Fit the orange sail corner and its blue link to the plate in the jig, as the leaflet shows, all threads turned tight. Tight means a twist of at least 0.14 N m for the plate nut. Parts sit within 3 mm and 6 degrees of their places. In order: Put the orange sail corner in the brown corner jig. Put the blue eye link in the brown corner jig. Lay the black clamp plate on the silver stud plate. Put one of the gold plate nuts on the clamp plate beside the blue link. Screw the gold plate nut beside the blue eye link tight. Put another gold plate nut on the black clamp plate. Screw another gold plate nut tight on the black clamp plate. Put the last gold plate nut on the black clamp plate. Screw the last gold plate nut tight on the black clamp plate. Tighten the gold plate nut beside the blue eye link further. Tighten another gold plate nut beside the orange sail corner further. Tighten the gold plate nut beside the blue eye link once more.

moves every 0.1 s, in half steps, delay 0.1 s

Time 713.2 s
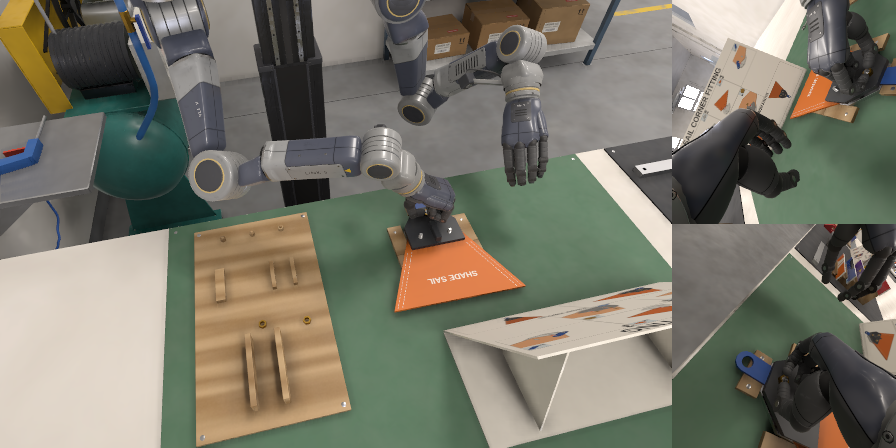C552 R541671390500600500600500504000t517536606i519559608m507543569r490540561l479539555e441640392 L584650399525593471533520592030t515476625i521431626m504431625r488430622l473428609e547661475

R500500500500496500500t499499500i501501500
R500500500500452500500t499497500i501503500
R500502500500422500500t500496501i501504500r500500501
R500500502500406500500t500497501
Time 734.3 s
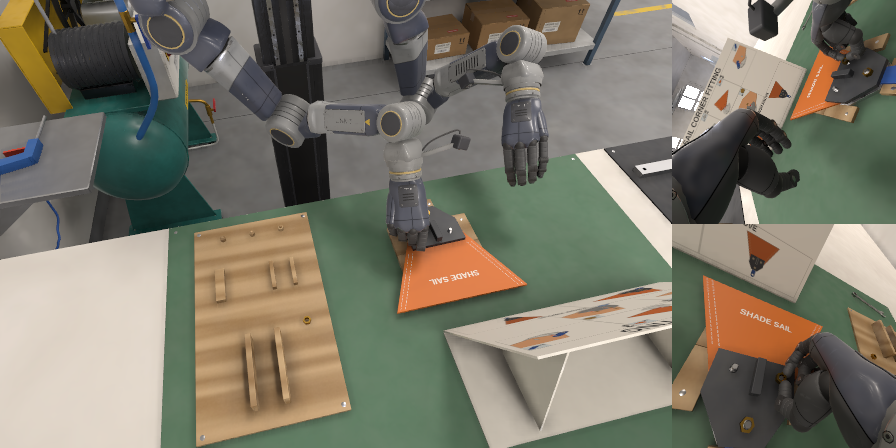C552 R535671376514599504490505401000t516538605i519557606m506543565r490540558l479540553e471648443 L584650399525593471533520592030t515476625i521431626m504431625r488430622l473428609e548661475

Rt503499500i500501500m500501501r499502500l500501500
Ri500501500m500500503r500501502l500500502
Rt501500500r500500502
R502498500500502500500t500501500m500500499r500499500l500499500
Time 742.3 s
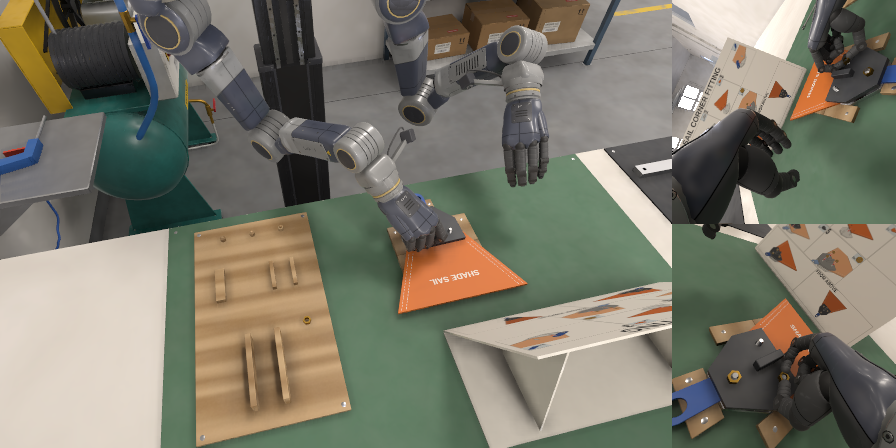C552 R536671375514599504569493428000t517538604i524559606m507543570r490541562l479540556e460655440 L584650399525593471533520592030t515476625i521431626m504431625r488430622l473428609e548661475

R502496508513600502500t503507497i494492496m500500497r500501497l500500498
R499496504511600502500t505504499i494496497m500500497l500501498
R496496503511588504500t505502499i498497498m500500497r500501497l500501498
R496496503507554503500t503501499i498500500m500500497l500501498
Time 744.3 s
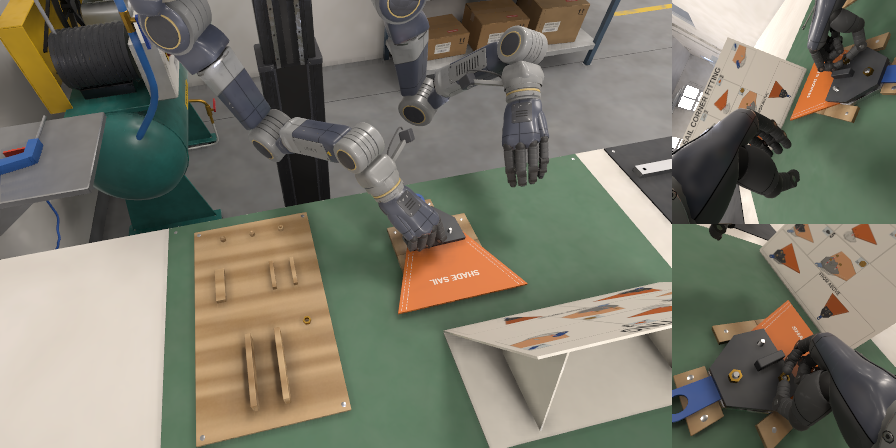C552 R537671375513599503573492432000t518537605i519559606m506543569r491541562l479540556e460655439 L584650399525593471533520592030t515476625i521431626m504431625r488430622l473428609e548661475

R496498503513592502500t502511494i502490495m500500497l500501498
R498498502515602503500t502506497i499494497m500500497r500501497l500501498
R498498502513600504500t502504498i499496498m500500497r500501497l500501498e563456519
R498498502511588504500t501503498i500497499r500500498
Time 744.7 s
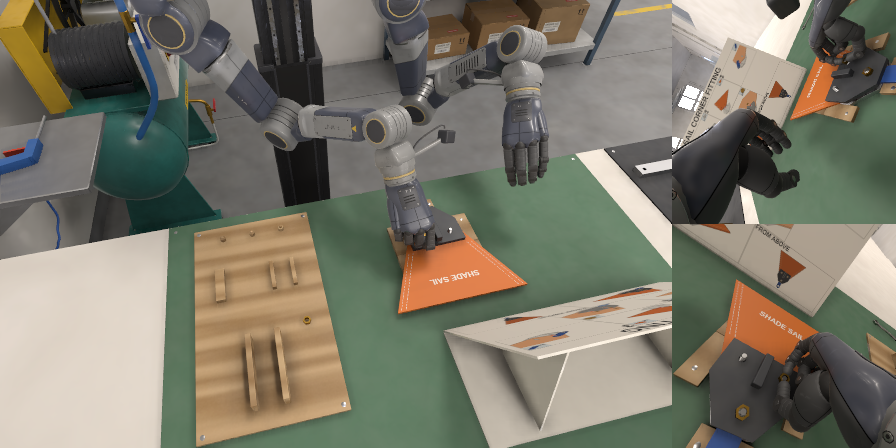C552 R537671376514599504514502401000t517536606i519559607m506543566r490541558l478541553e466652444 L584650399525593471533520592030t515476625i521431626m504431625r488430622l473428609e548661475

R496498503507554503500t500502499i500499500m500500501r500499501l500500501
R496498501500516502500t500500499i501500500
R496500499496472501500t500499500i501502500
R498500498491434498500t500498501i500503500
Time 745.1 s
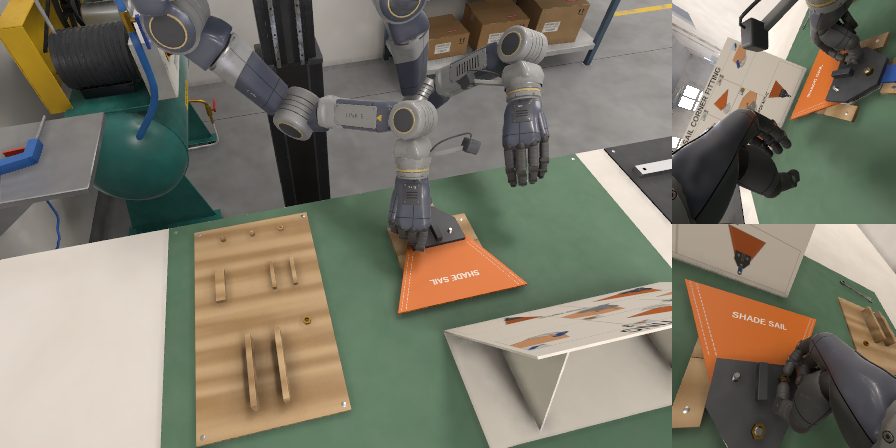C552 R537671376514599503486505401002t517535606i519560607m506543566r490540559l478542554e474646445 L584650399525593471533520592030t515476625i521431626m504431625r488430622l473428609e548661475

R498498498487410496500t500498501i500503500
R498498498487400496500t501500500i499498501m500500508r500500507l501497506
R498498498487404496500t501506497i500495498m500500507r500500506l501498505
R500498500487416496500t502513494i501489495m500500503r500501503l501499502
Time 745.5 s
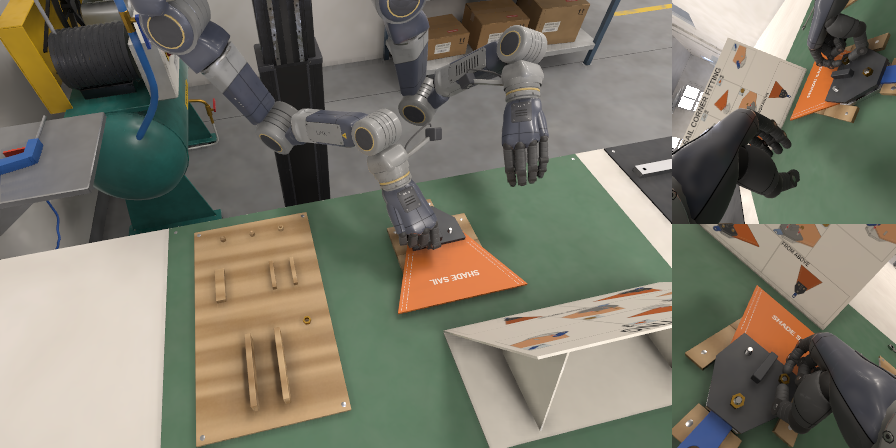C552 R537671375513599504558495419003t518534606i519561608m506543572r490540564l479539558e461655441 L584650399525593471533520592030t515476625i521431626m504431625r488430622l473428609e548661475

R500498502491446498500t502518490i503485491m500500497r500500497l501500497
R498498502498484498500t502515492i502487492r500500497l501500497
R498498502504530499500t502514493i503488493m500500497r500500497l500500498e511494516
R496496503511566502500t501509496i502492496m500500497r500500497l500500498
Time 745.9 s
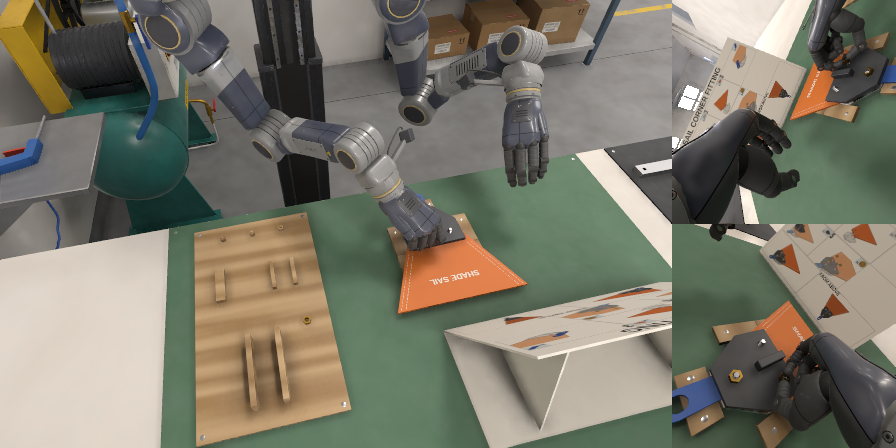C552 R537671375513599503573492432000t518537605i518559606m506543569r490540561l479539556e459656439 L584650399525593471533520592030t515476625i521431626m504431625r488430622l473428609e548661475

R497498505513590502500t501506498i501495498m500500497l500500498
R499498504513602504500t501503498i498496498m500500497r500501497l500501498
R498498502513600504500t501503498i499497498m500500497r500501497l500501498
R496498503511588502500t501503498m500500498r500500499
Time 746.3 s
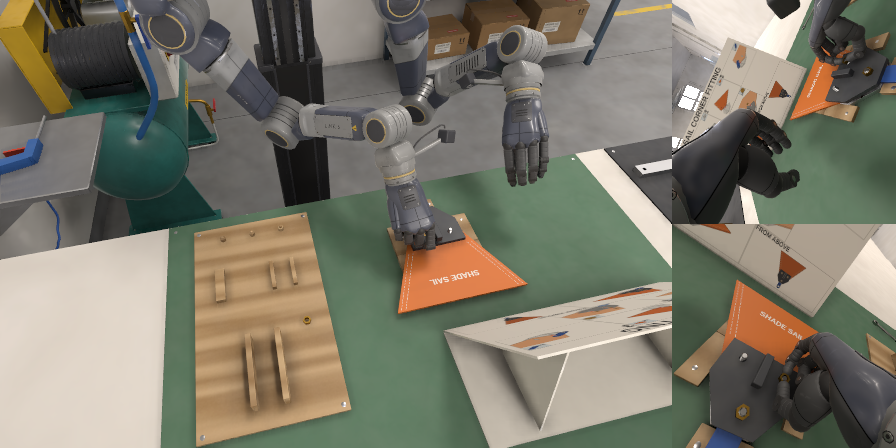C552 R537671376514599504506503400001t517536606i519559607m506543565r490541558l479540553e469649445 L584650399525593471533520592030t515476625i521431626m504431625r488430622l473428609e548661475

R496498501507556503500t500502500i500499500m500500501r500499501l500499500
R496498501502516502500t500501500i501501500l500499501
R496498499496470499500t500499500i500502500
R498500498489434498500t500498499i500504500
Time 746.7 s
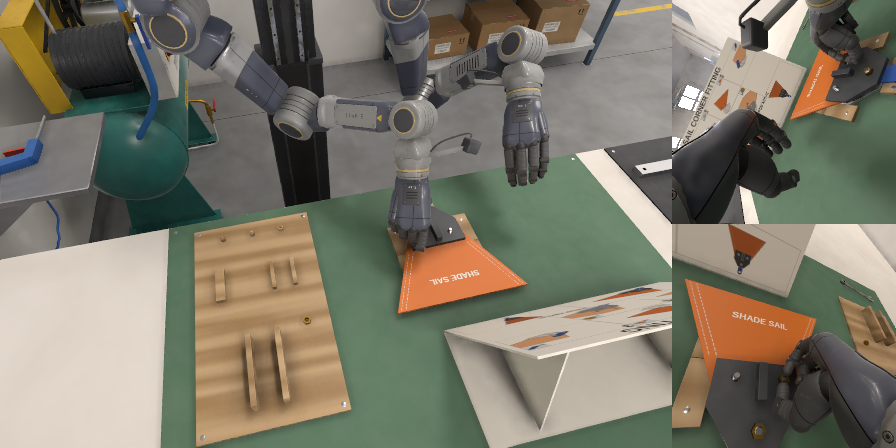C552 R537671376514599503486505401002t517535607i519560607m506543566r491540559l478540553e474645445 L584650399525593471533520592030t515476625i521431626m504431625r488430622l473428609e548661475

R498500498487412498500
R498500498487400498500t501500500i499497501m500500508r500500507l501499506e453532487
R500498498487402496500t501505499i500496499l501500506
R500496500487414494500t502513495i501489495m500501504r499501503l500500503
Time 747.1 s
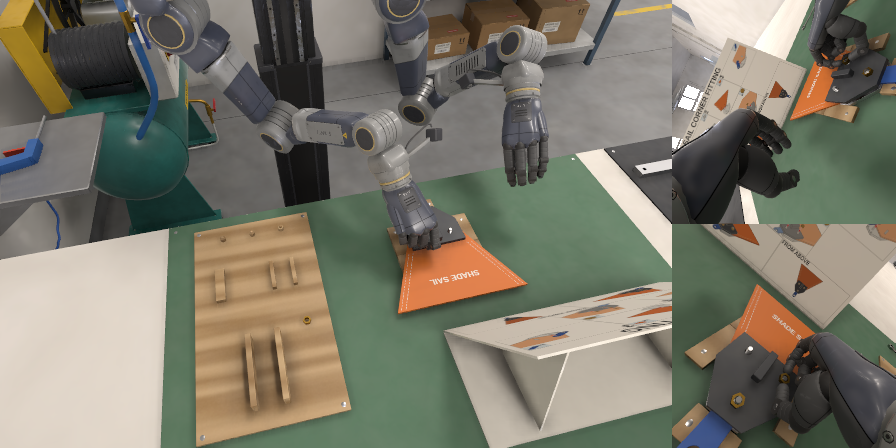C552 R537671375513599504551497414004t517533606i518562608m506543570r491540562l479539556e464653443 L584650399525593471533520592030t515476625i521431626m504431625r488430622l473428609e548661475

R500496500491446496500t502517491i503487492m500500497r500501498l500501498
R498498502498484498500m500500497
R499498504504530499500t502514492i502487493m500500497r500500497
R499496504511568502500t502512493m500500497r500500497l501501498
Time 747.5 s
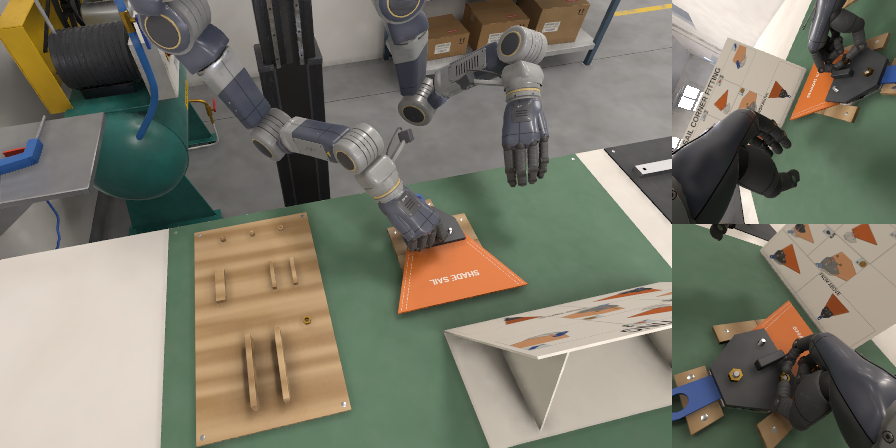C552 R536671375514599503569493428000t517538605i522559607m506543570r491541562l479540556e460655441 L584650399525593471533520592030t515476625i521431626m504431625r488430622l473428609e547661475

R499496504513592504500t502509495i498491495l501501498
R498496502513602504500t503509496i499491496m500500497r500500497l501501498e554466526
R496496503513600502500t502508496i499493496m500500497l500500498
R496498503511590502500t501505497i500496498m500500498
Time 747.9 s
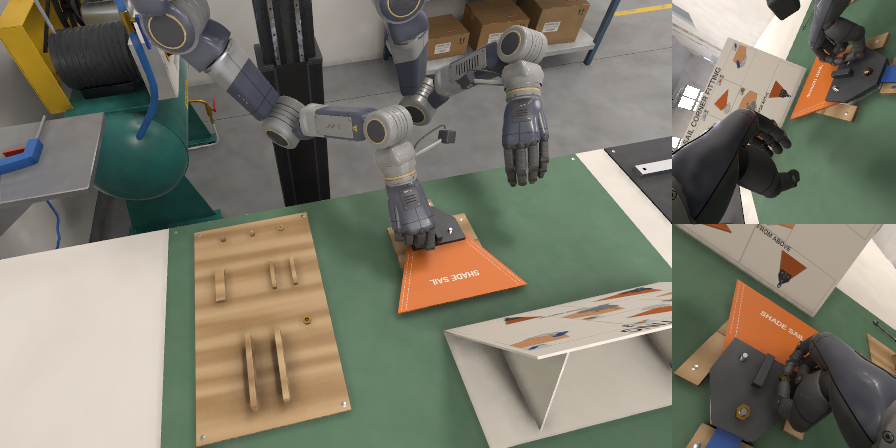C552 R537671376514599504515502401000t517537606i519559607m506543566r491541559l479541554e467651445 L584650399525593471533520592030t515476625i521431626m504431625r488430622l473428609e547661475

R496498501507556503500t500502499i501498500m500500501r500500501l500500501
R496498501500516502500t499500499i500501500m500500502
R496498499496470499500t500499500i501502500
R498498498491432498500t500498501i500504500
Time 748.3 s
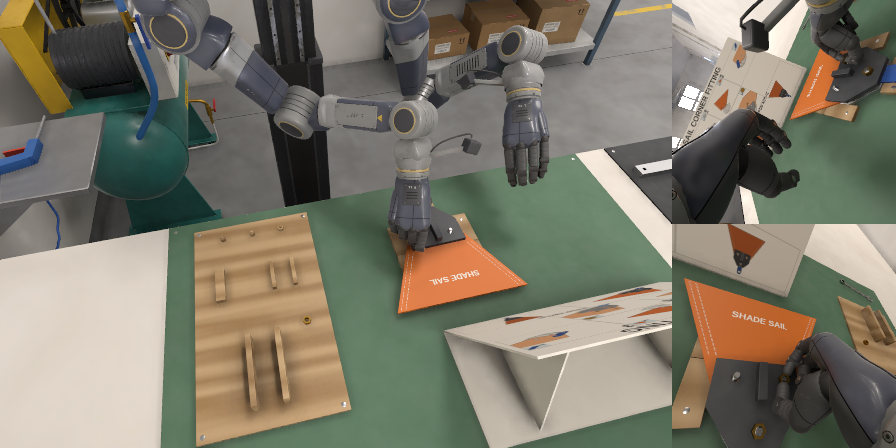C552 R537671376514599503492505400002t517535606i519560607m506543567r491540560l479541554e472647446 L584650399525593471533520592030t515476625i521431626m504431625r488430622l473428609e548661475

R498498498487410498500
R498498498485400497500t500501500i499497501m500500508r499500507l500498505
R500498498487402496500t501505498i500497500m500500507r499500506
R500498500487414496500t501512494i501491496m500500503r500500502l500499502e477512476
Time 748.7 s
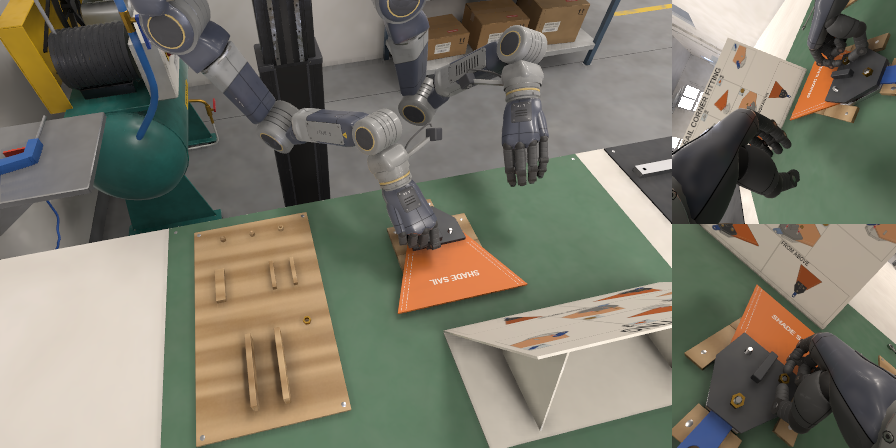C552 R536671375513599504551496414004t517534607i518561607m506543571r490540563l479539557e464653443 L584650399525593471533520592030t515476625i521431626m504431625r488430622l473428609e548661475

R500498502491446496500t502516491i502487492m500500497r500500497l501501498
R498498502497484496500r500500497
R498496502504530499500t502511494i502490494m500500497r500500497l501501498
R498496502511568502500t501506497i501494497m500500497r500500497l500500498
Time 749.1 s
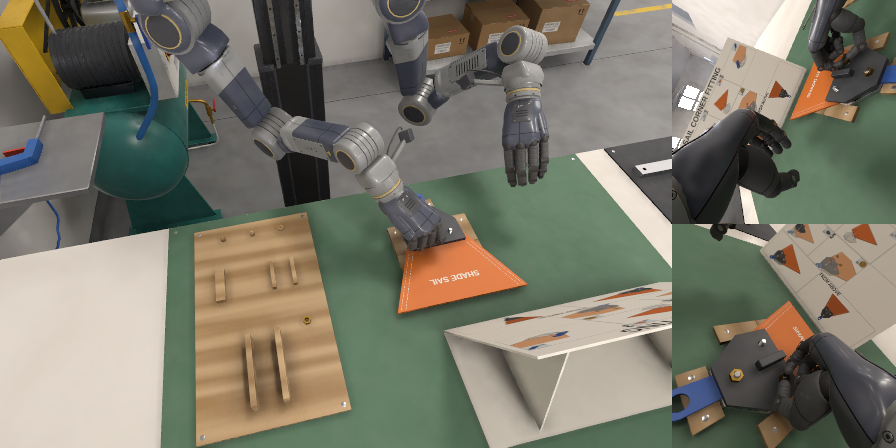C552 R537671376514599503569493428000t517538605i518560606m506543569r490540562l479540556e460655441 L584650399525593471533520592030t515476625i521431626m504431625r488430622l473428609e547661475

R496498503513590502500t501504498i501496498m500500497l500500498
R496498503513602504500t501506498i501495498m500500497r500501497l500500498
R496498503513600504500t501507497i501494497m500500497r500501497l500501498
R496496503511588502500t501506497i501495498r500500498e561452509
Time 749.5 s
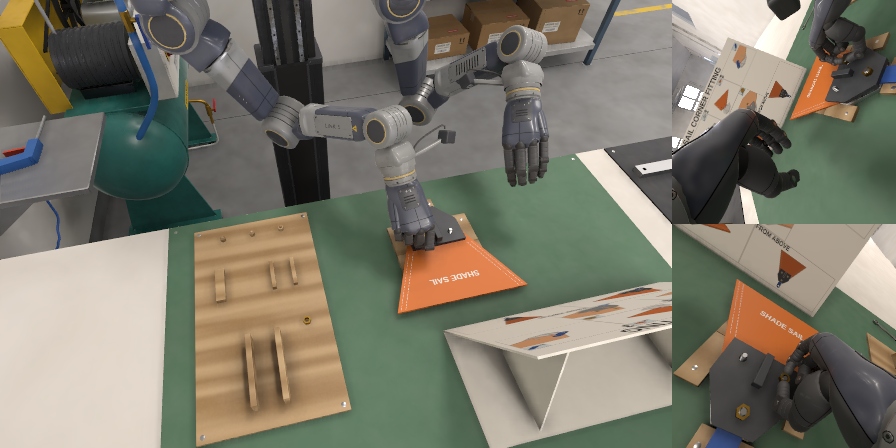C552 R537671376514599504505503400000t518536606i518560606m506543566r490541558l479540553e469649446 L584650399525593471533520592030t515476625i521431626m504431625r488430622l473428609e547661475

R496496501507556503500t500502499i500498500m500500501r500499501l500500501
R496498501500516502500t500499499i500501500
R496498499496470499500t500498500i500503500
R498500498491432498500t501498500i500504500
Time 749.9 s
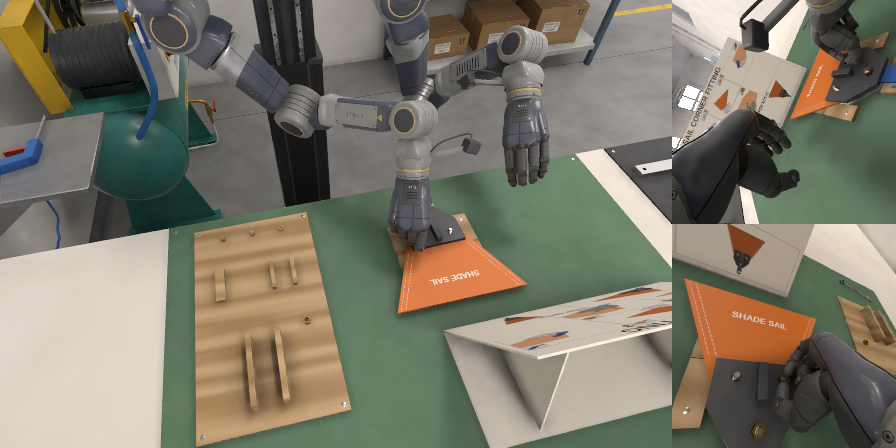C552 R537671376514599503491504400003t517534606i518561607m506543567r490540559l478540554e472647446 L584650399525593471533520592030t515476625i521431626m504431625r488430622l473428609e548661475

R498500498487410498500t500498500
R498498498485400497500t500501500i500497501m500500508r500500507l501499505
R500498500487402496500t500505498i500496499m500500507r500500506
R500498500489414496500t501513494i501490495m500501503r500501503l501500502
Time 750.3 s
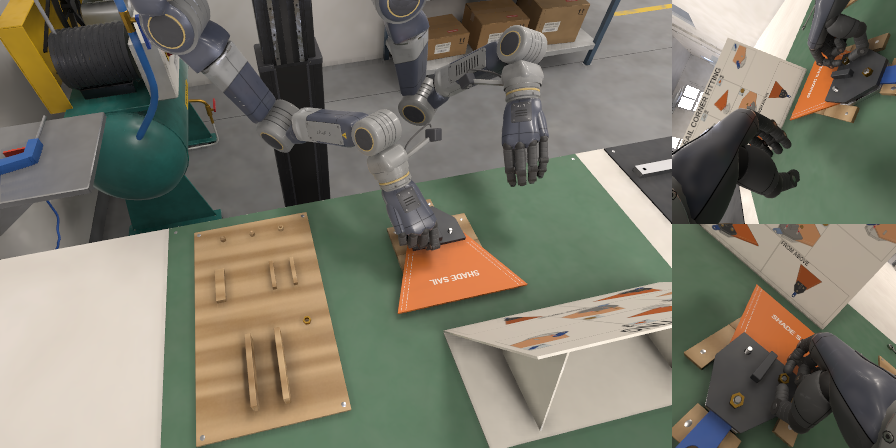C552 R536671375513599503551496414004t518533606i518562607m507543570r490540563l479539557e464653444 L584650399525593471533520592030t515476625i521431626m504431625r488430622l473428609e548661475

R500498500491446496500t502518490i503486491m500500497r500500497l500500498
R498498502498484498500t502516491r500500497l501500497
R499496504504530499500i503486492m500500497r500500497l500500498e511494516
R499496504510568500500m500500497r500500497l501501498
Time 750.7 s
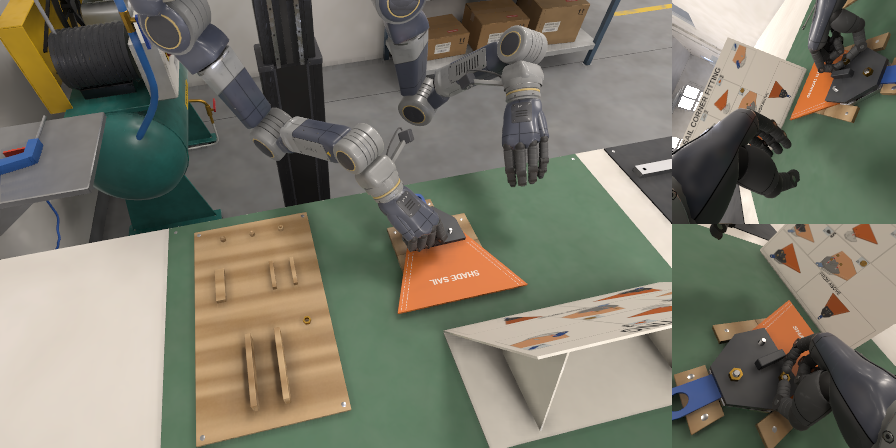C552 R537671375513599503569493428000t517538604i520560606m507543569r491540562l479539556e461655441 L584650399525593471533520592030t515476625i521431626m504431625r488430622l473428609e548661475

R498496502513592502500t502510495i500490495m500500497l500500498
R496496503513602504500m500500497r500500497l500501498
R496496503513600504500t502510495i502491496m500500497l500500498
R496496501511588502500t502509495i501492496r499501498l500501498
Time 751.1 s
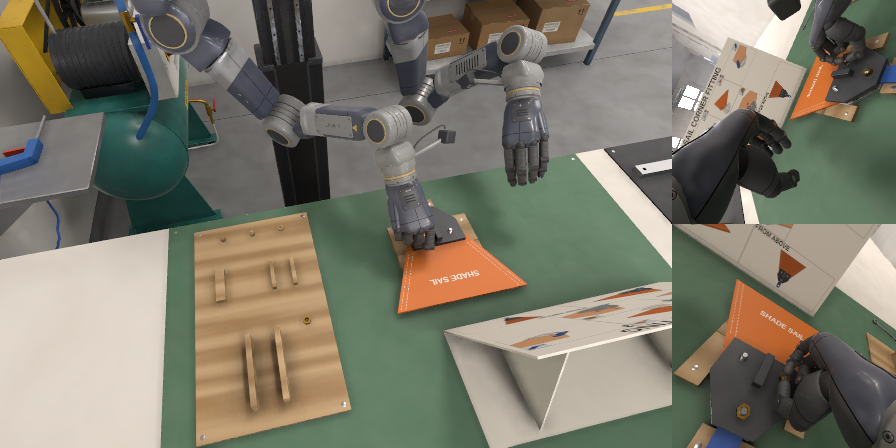C552 R537671376514599504514502401000t517537605i519560606m507543566r491540559l479540554e467651446 L584650399525593471533520592030t515476625i521431626m504431625r488430622l473428609e547661475

R496496501505552503500t501506497i500495498m500501498r499501498l500501498
R496496499502518502500m500501498
Rr500501499
Rm500501499r500502499l500501499
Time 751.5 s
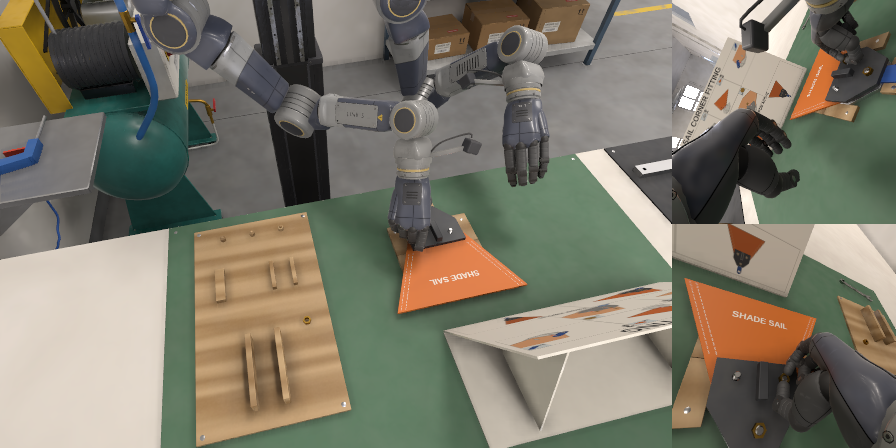C552 R537671376514599503482506402000t517536606i518560607m507544563r490541557l478541552e474645446 L584650399525593471533520592030t515476625i521431626m504431625r488430622l473428609e548661475

Rt501505497i501497498r500501500
R496498499500502500500t500502499i500499499l501500500
R498500498498496500500t500499500i500501500m500499501r500499501l500499501
R498500498496466499500t500498500i500502500
R498500498491434498500t500497501i499504500r500499500
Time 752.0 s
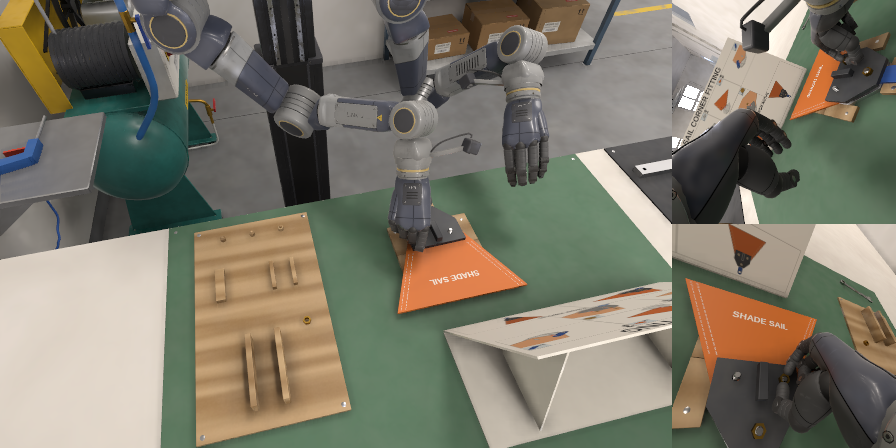C552 R537671376514599503492504400003t517534606i518561607m507544563r490541557l478541552e472647446 L584650399525593471533520592030t515476625i521431626m504431625r488430622l473428609e547661475

R496500499487412498500e451540497
R498498498487400496500t500501500i500497501m500500511r500499509l501498508
R498500498487402496500t501506497i501496499m500500510r500500508l501498507
R500500500487414496500t501513493i502489495m500500506r500500505l501499504
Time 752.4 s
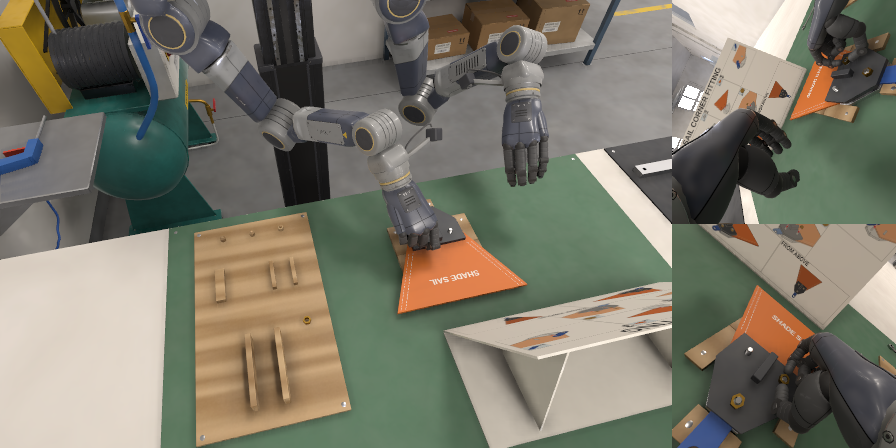C552 R537671375513599503558495419003t518534606i518561607m507543571r490540563l479539557e463654443 L584650399525593471533520592030t515476625i521431626m504431625r488430622l473428609e548661475

R500498502491446498500t502517491i503487492m500500497r500501498l501501498
R498498502498484498500m500500497
R498496502506530499500i502487492m500500497r500500497
R499498504510568500500t501514492i501486492m500500497r500500497l500500498
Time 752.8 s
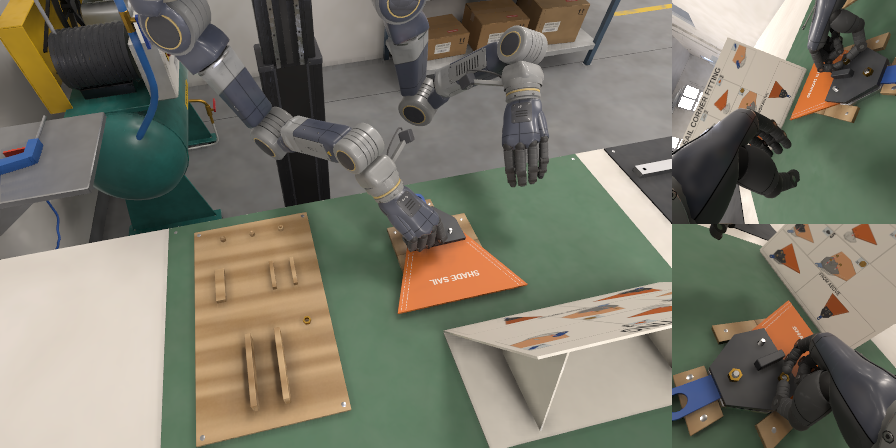C552 R537671375513599503573492432000t518537605i521560607m507543570r490541562l479540556e461655440 L584650399525593471533520592030t515476625i521431626m504431625r488430622l473428609e548661475

R499498504513592502500l500500498e537478532
R498496502513602504500t501512493i502489494m500500497r500500497l500500498
R498496502513600504500t502511494i502490495m500500497r500501497l500501498
R496496501511588502500t501507496i501494497m500500498r500500498
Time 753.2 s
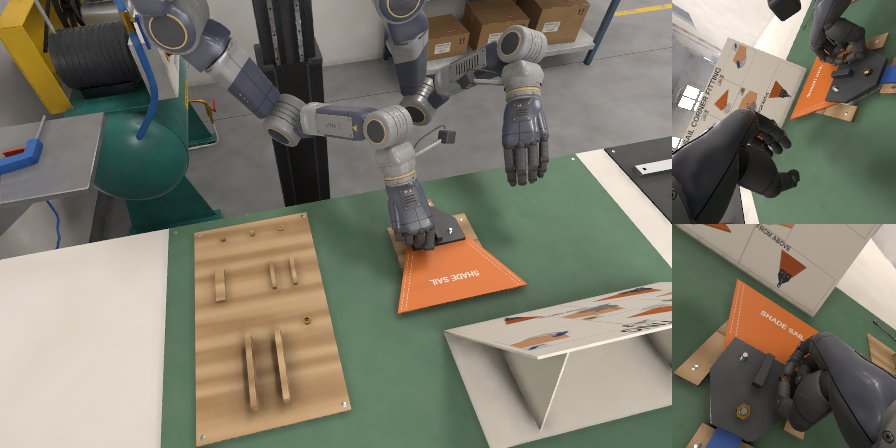C552 R537671376514599504506503400000t517537606i518559606m507543566r490541558l479540553e470649447 L584650399525593471533520592030t515476625i521431626m504431625r488430622l473428609e548661475

R496496501506556501500t501503499i501498499m500500501r500500501l500500501
R496498499500518502500t500500499i500501500
R496498499496472501500t500499500i500502500
R498498498491434498500t500498501i499503500
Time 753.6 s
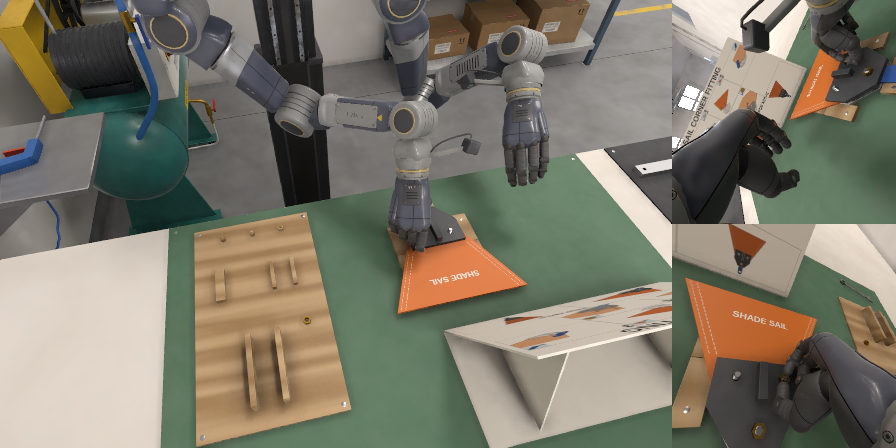C552 R537671376514599503492504400002t517535606i518561606m507543566r490541559l478540554e473646447 L584650399525593471533520592030t515476625i521431626m504431625r488430622l473428609e548661475

R498500498487410496500
R498500498485400497500t501500500i500497501m499500508r500500507l500499506
R498500498487402496500t501506497i501496499m500500507r500500506l501499505e463522479
R498500498489414496500t501513494i502490496m500500503r500500502l501500502
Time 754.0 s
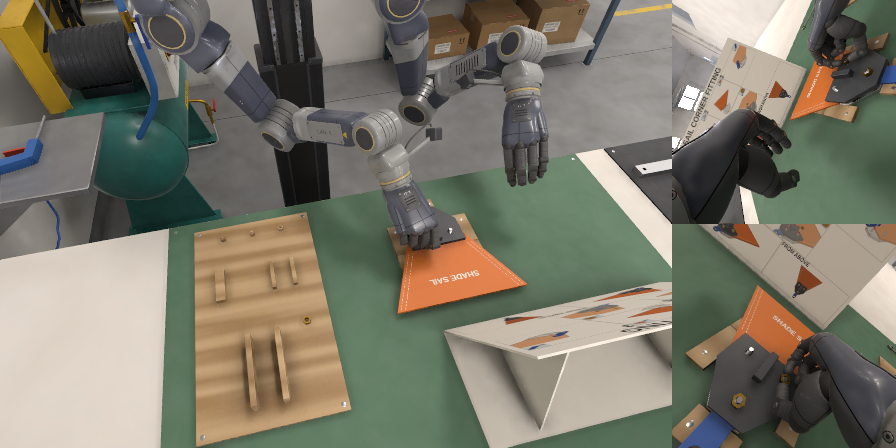C552 R537671376513599503551496414003t518534607i518561607m506543570r491540563l478539557e464653444 L584650399525593471533520592030t515476625i521431626m504431625r488430622l473428609e548661475

R498498500491446498500t502519489i503486491m500500497r500500497l501500497
R498498502498484498500t502516492i503487493l501500497
R498498502504530499500t501513493i502489494m500500497r500500497l500500498
R499498504511568502500t500509495i499491495m500500497r500500497l500500498
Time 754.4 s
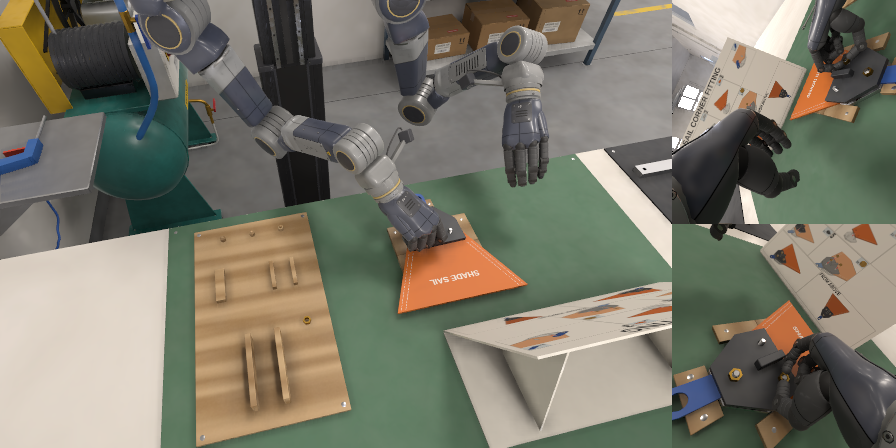C552 R536671375513599503569493428000t518538605i524559607m506543569r491540561l479539556e461655442 L584650399525593471533520592030t515476625i521431626m504431625r488430622l473428609e547661475

R501498504513590502500t500507497i496493496m500500497l500500498
R498498502513602502500t502506497i498494496m500500497r499500497l500501498
R496498503513600504500i500495497m500500497l500501498
R496498501511588504500t502505497i501496498r500501499e561450509
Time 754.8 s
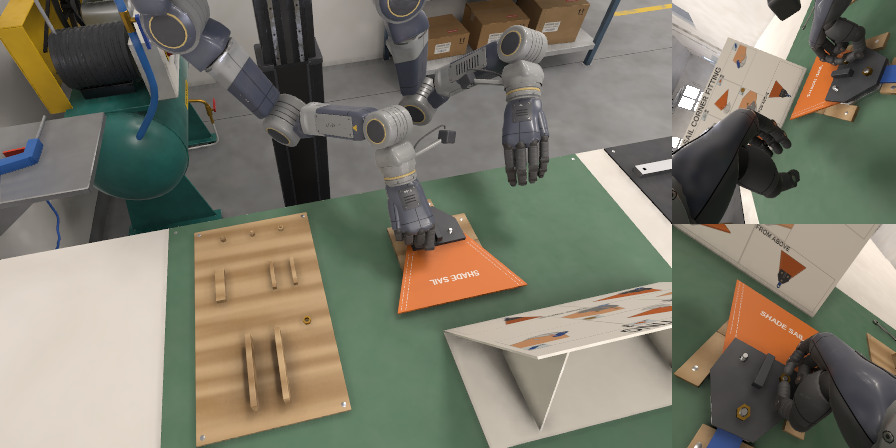C552 R537671376514599504505503400000t517537606i518559606m506543565r490540558l479540553e470648447 L584650399525593471533520592030t515476625i521431626m504431625r488430622l473428609e547661475

R496498501507554503500t500502499i500498500m500500501r500500501l500499500
R496498501502514500500t499500500i500501501r501500501l500499501
R496498499496470499500t500498500i500502500
R496500499491434498500t500497500i500503500
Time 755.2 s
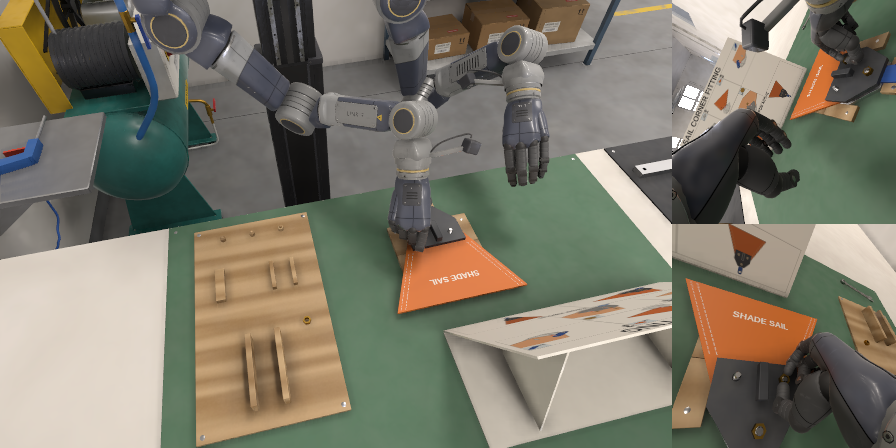C552 R537671376514599503492504400002t517534607i518560607m506543566r491540559l478540553e473646447 L584650399525593471533520592030t515476625i521431626m504431625r488430622l473428609e547661475

R498500498487410498500t500498499
R498498498485398497500t501500500i500497501m500500508r499500507l501500506
R498498498487402496500t501505498i500496499m500500507
R500498500487414496500t502513495i502490495m500501503r499501503l500500503
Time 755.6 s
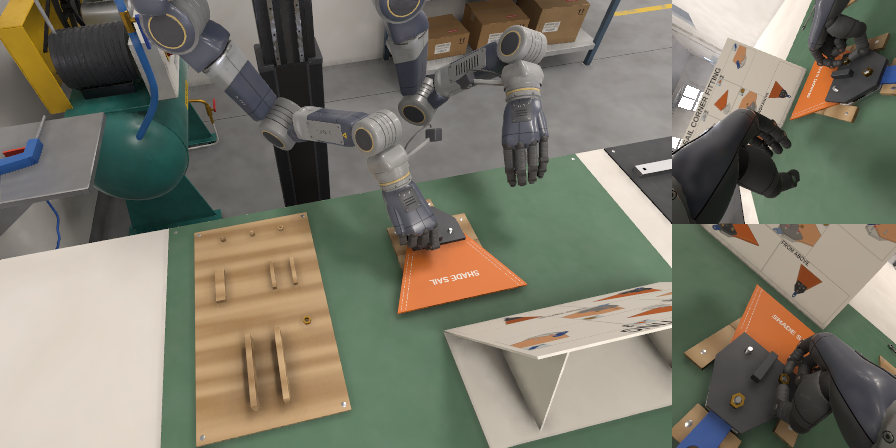C552 R536671375513599504551496414004t517533606i518561608m506543570r491540562l479539556e465653445 L584650399525593471533520592030t515476625i521431626m504431625r488430622l473428609e547661475

R500498502491446496500t502518490i503485490m500500497r500500497l500500498
R500498502498484498500t502517491i503486492r500500497
R498498502504528499500t501515492m500500497r500500497l501501498e511494516
R499498504510568500500t501514492m500500497r500500497l501501498
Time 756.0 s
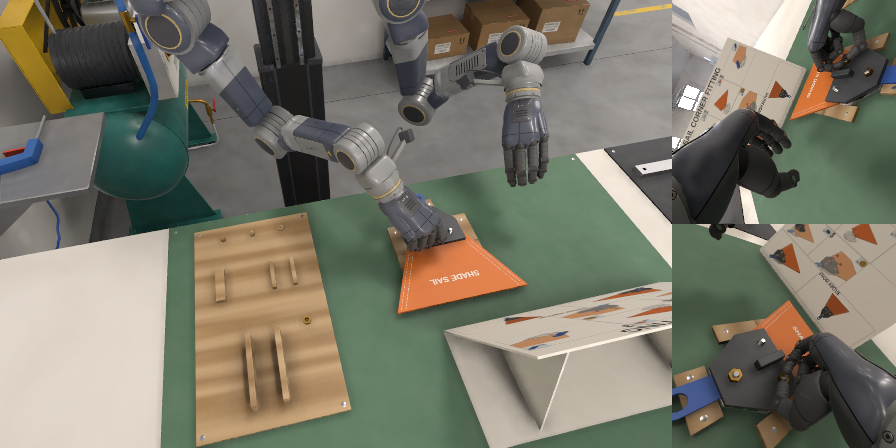C552 R537671375513599503569493428000t518537605i518559607m506543569r490540562l479539556e462654442 L584650399525593471533520592030t515476625i521431626m504431625r488430622l473428609e547661475

R498498502513592502500t501512493i502489494m500500497l501501498
R496498503513602504500t502510494i502491495m500500497r500501497l500500498
R496498503513600504500t502509495i501492496m500500497r500501497l500500498
R496498503511588502500t501507497i501494498r500500498
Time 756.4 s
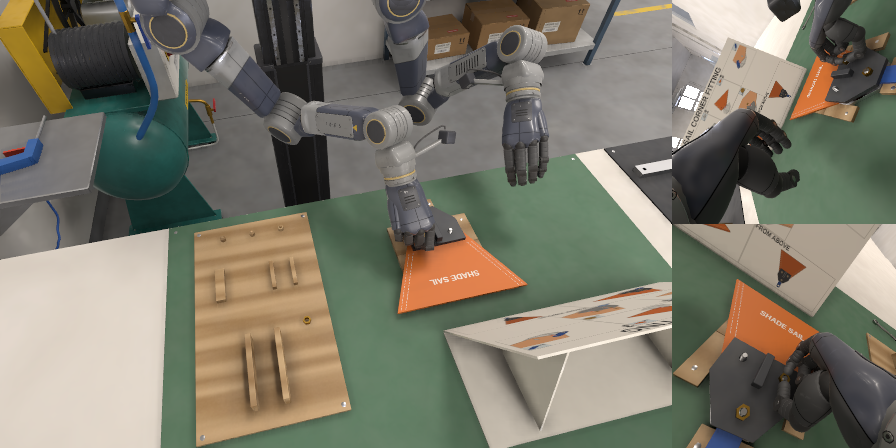C552 R537671376514599504505503400000t517536606i518559606m506543565r490541558l479540553e471648447 L584650399525593471533520592030t515476625i521431626m504431625r488430622l473428609e547661475

R496496503506554501500t500503499i500498500m500500501r500499501l501500500
R496498501500514502500t500500499i500501500l500500501
R498500498496468501500t500498500i500502499
R498500498491432498500t500497500i500503500l500500501
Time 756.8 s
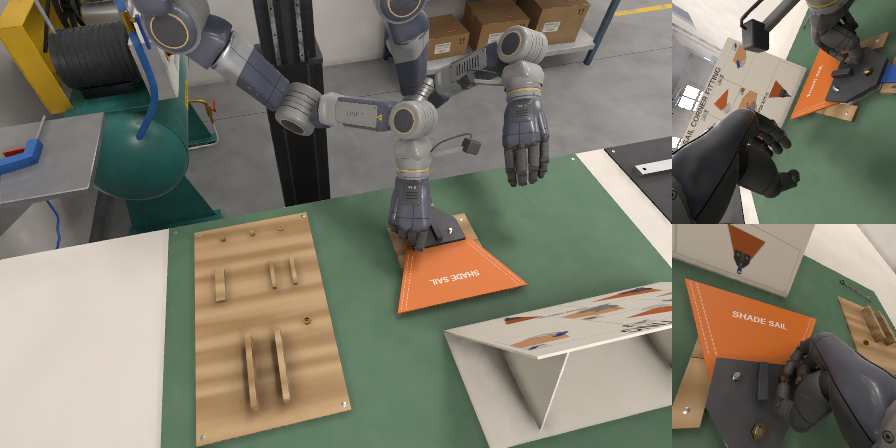C552 R537671376514599503486505401002t517535606i518560607m506543566r490540559l479540553e475644447 L584650399525593471533520592030t515476625i521431626m504431625r488430622l473428609e547661475

R498500498487410496500i500502500
R498498498487400496500t501500500i500498501m500500508r500500507l500499506e453534487
R498498498487404496500t501507498i500495499m500500507r500500506l500499505
R500498498487414496500t502514494i502489495m500501503r500501502l500500502
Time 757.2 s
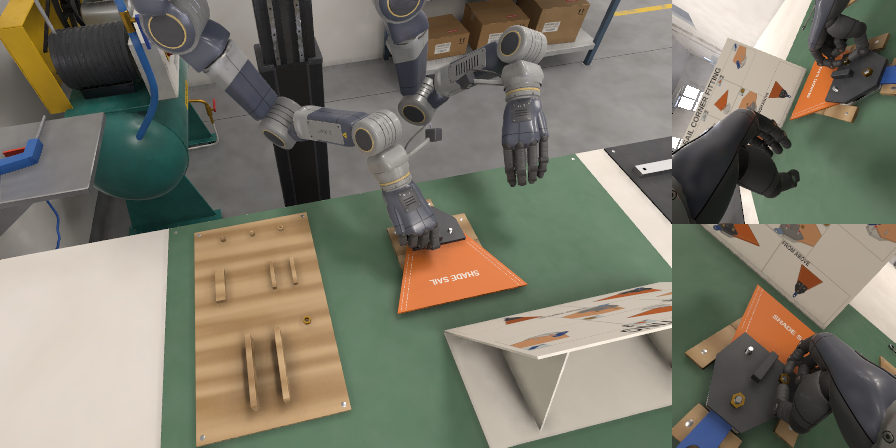C552 R537671375513599504558495419003t518534606i518561607m506543572r490540564l478539558e463653444 L584650399525593471533520592030t515476625i521431626m504431625r488430622l473428609e547661475

R500498500491446498500t503520489i504484489m500500497r500500497l501501497
R498498502498484498500t502517491i503486491l501501497
R498498502504530499500i503486492m500500497r500500497l501501498
R498500502510568500500t501514492i503487492m500500497r500500497l500500498
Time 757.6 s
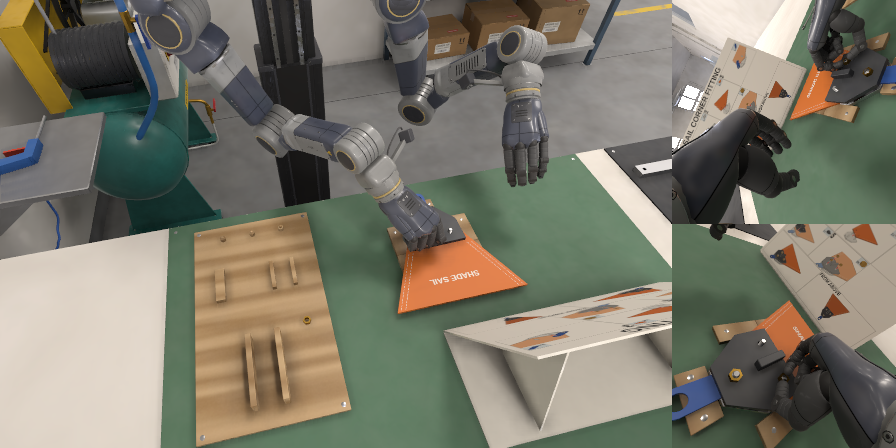C552 R537671375513599503573493432000t519536606i518560607m507543569r491540561l479540556e462654441 L584650399525593471533520592030t515476625i521431626m504431625r488430622l473428609e547661475

R497500505513592502500t501512493i502488493m500500497l500500498
R496498503513602504500t502510494i502490494m500500497r500500497l500500498e550466529
R498498502513600502500t502509495i500491495m500500497l500501498
R498498502511588502500t501507496i501494497l500500499
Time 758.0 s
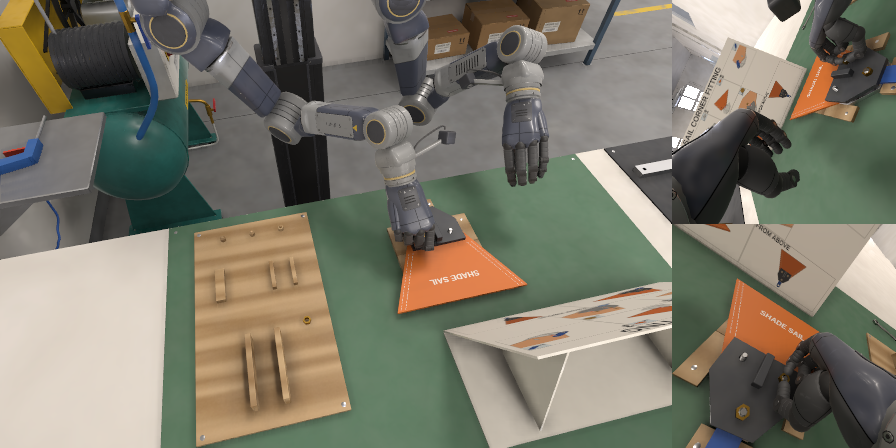C552 R537671376514599504514502401000t517537605i519559606m507543565r491540558l479540553e468650447 L584650399525593471533520592030t515476625i521431626m504431625r488430622l473428609e547661475

R496496503507554503500t501503499i500498499m500500501r500500501
R496498501500516502500t500500499i500501500l500499501
R496498499496470499500t500499500i500502500
R498498498491432498500t500498501i499503500
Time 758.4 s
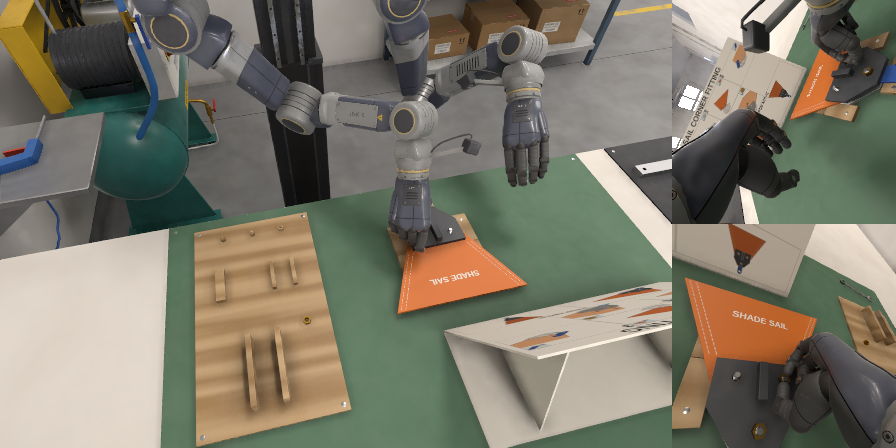C552 R537671376514599503486505401002t517535606i519560607m507543566r491540559l478540553e475644448 L584650399525593471533520592030t515476625i521431626m504431625r488430622l473428609e548661475

R498500498487410498500t500498501
R498500498487400496500t501500500i500498501m500500508r499500507l501499506
R498500498487402496500t501506498i501496499m500500507r499500506e463524479
R500498498487414496500t501513494i502490495m500501503r499501503l500500502
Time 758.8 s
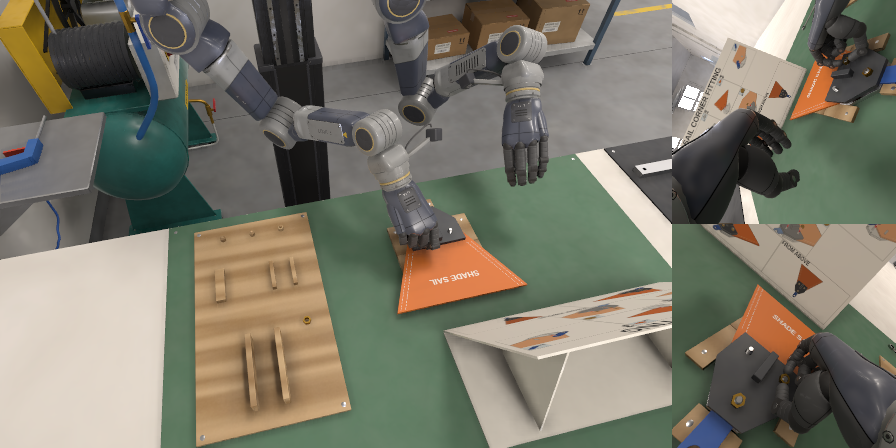C552 R537671376513599504551497414004t518534606i518561607m507543570r490540562l479539556e465652446 L584650399525593471533520592030t515476625i521431626m504431625r488430622l473428609e548661475

R500498500491446496500t502518490i503485491m500500497r500501497l500500498
R500498500497484496500t502516491r500500497
R498500502504530499500i503486492m500500497r500500497l501501498
R498500502511568502500i502487493m500500497r500500497l501501498
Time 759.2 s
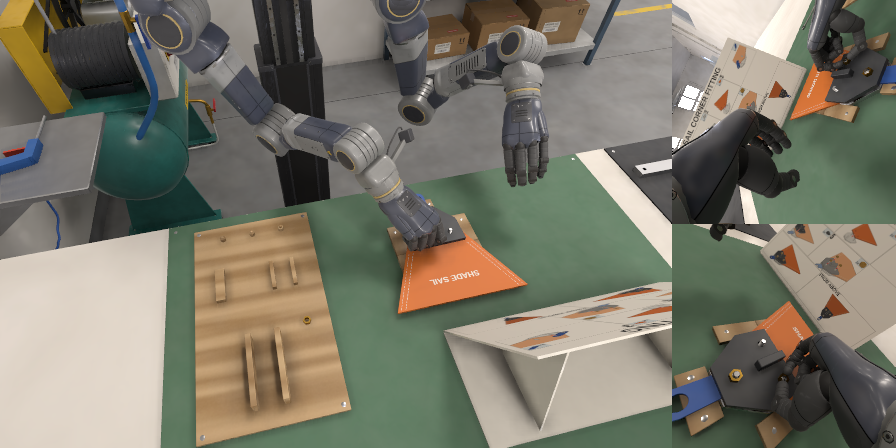C552 R537671375514599503573492432001t519536606i519560607m507543569r490540562l479539556e462654442 L584650399525593471533520592030t515476625i521431626m504431625r488430622l473428609e547661475

R497500505513590502500t501514492i502488493m500500497l501501498
R497500505513602502500t501512493i502490495m500500497r500501497l500500498
R496500503513600504500m500500497l500500498
R498500502513588504500t501511494i502491496m500501498r500501498l500500498
